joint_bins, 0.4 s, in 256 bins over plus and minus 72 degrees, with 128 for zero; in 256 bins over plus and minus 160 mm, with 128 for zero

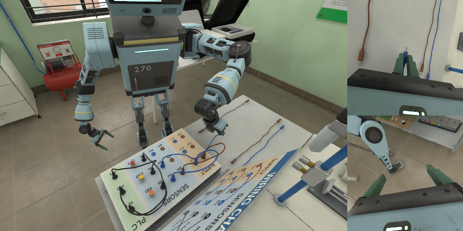R joints -6 31 -12 45 121 -53 34, 75 -374 481, 27 63 -73, 90 -44 -5, 110. L joints 119 24 -122 90 80 -90 1, 528 253 906, 6 54 -84, 90 33 28, 11. Torso joints 454. Base. Camera 952 -153 1512, -69 24 -69, 31 95 3

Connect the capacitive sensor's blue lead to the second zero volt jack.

128 128 128 128 128 128 128 255 131 141 137 159 108 145 181 1 128 128 128 128
